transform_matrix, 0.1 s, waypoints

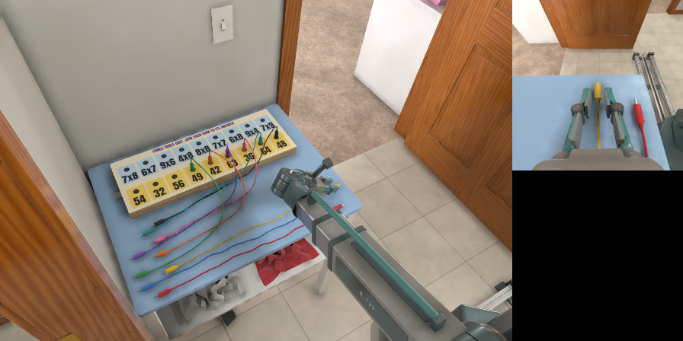R 271 -565 31, -61 -55 -58, -67 74 0, 21. Base. Camera 378 222 1030, 11 -62 -78, -98 -20 2
matrix: -0.429 -0.669 -0.607 0.271 -0.384 0.743 -0.548 -0.565 0.818 -0.002 -0.575 0.031; gripper: 0.021
base: 0.000 0.000 0.000

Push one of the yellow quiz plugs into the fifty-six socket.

matrix: -0.428 -0.674 -0.601 0.264 -0.391 0.738 -0.550 -0.572 0.815 0.000 -0.580 0.018
